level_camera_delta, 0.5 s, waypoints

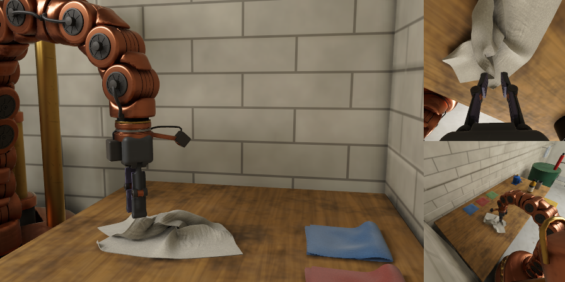R -140 228 711, 0 100 0, 45 0 -90, 27. Camera 297, 0 15 99, 100 0 0

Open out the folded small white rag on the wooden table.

R487473512501540500505
